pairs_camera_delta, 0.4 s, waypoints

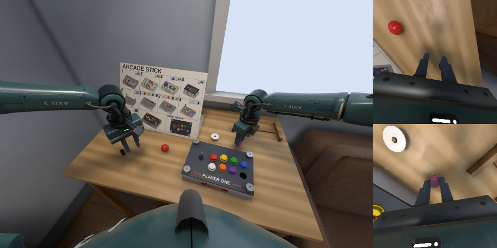R 233 71 616, -1 72 69, 77 -44 47, 22. L -201 82 524, 1 72 69, -78 43 -45, 27. Base. Camera 513, 0 -72 -69

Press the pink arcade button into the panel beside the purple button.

R: position x=+0 y=-6 z=-6 grip=-6 | L: position x=+0 y=+0 z=+0 | base forward=+0 left=+0 turn_left=+0.0
